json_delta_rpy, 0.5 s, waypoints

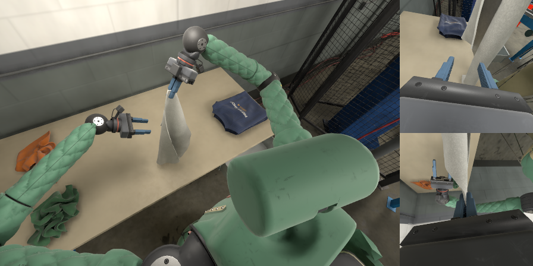R 580 -33 1327, -16 59 -79, -97 -26 0, 3. L 652 67 1104, -22 -88 -42, -97 24 0, 56. Base. Camera 113 201 1828, 43 -38 -82, -56 -83 9

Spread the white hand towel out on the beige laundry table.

{"right": {"position": {"x": 0.1, "y": 0.0, "z": 0.2}, "rotation": {"roll": 0.0, "pitch": 0.1, "yaw": -0.2}, "grip": 0.01}, "left": {"position": {"x": -1.0, "y": -4.3, "z": -1.5}, "rotation": {"roll": -0.3, "pitch": 0.1, "yaw": 0.1}}, "base": {"forward": 0.3, "left": 0.3, "turn_left": 0.0}}
